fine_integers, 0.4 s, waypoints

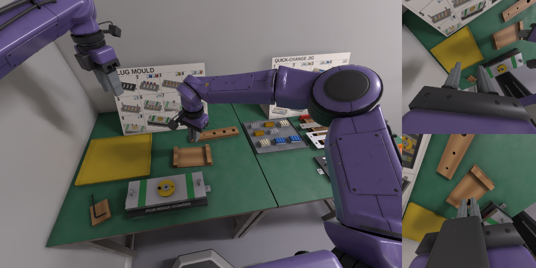R 537 -56 119, 1 0 -100, -67 -74 0, 9. L 599 180 321, 0 0 -100, -65 -76 0, 38. Base. Camera 128 -13 596, 66 -11 -74, -17 -99 0
53701,-5619,11926,-29279,11348,-112,897,59910,18029,32119,29453,-10880,70,3758,0,0,0

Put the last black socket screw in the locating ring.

45537,-727,11852,-31378,371,11,29,59903,18037,32126,29458,-10882,81,3758,5,2,-4
